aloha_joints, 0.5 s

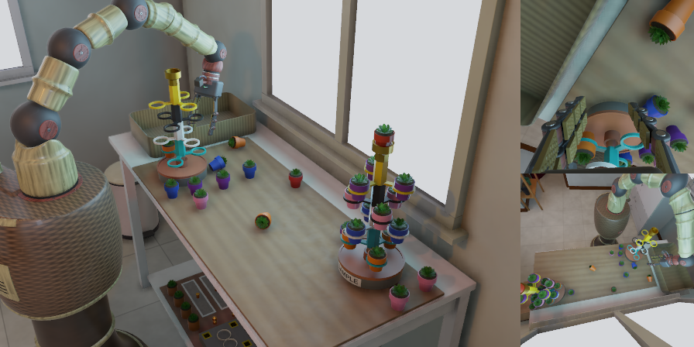R joints 1 40 24 63 -2 75 -15, 651 -17 123, -38 -2 -93, 25 -97 -8, 64. Torso joints 236. Base. Camera -667 -1322 992, 68 53 -50, 61 -79 -2
[0.016, 0.694, 0.423, 1.098, -0.030, 1.306, -0.267, 0.48, 0.236, 0.000, 0.000, 0.000]

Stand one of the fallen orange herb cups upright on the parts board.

[0.064, 0.535, 0.531, 1.210, -0.064, 0.822, 0.114, 0.48, 0.236, 0.000, 0.000, 0.000]
